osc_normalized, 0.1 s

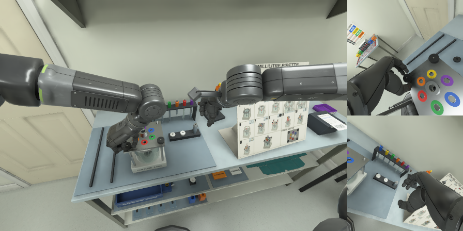R 415 -219 1054, 0 0 -100, 100 -9 0, 40, tips 15 19 124, 24 74 125, 7 74 125, -10 40 66, -21 39 60. L 398 77 996, 0 0 -100, -9 -100 0, 31, tips 15 -24 124, 23 -70 125, 6 -70 125, -10 -40 66, -21 -39 60. Base. Head -13 41. Camera 89 -20 1403, 71 -16 -68, -22 -98 1

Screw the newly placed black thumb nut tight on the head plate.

[0.000, 0.000, 0.000, 0.000, 0.000, 0.000, 0.15, 0.000, 0.000, 0.000, 0.000, 0.000, 0.000, 0.000, 0.000, 0.000, 0.000, 0.000, 0.000, 0.000, 0.000, 0.000, 0.000, 0.000, 0.000, 0.001, 0.000, -0.028, 0.49, -0.003, -0.031, 0.000, 0.000, 0.025, 0.000, 0.000, 0.025, 0.000, 0.000, 0.000, 0.000, 0.000, 0.000, 0.000, 0.000, 0.000, 0.000, 0.000, 0.000]
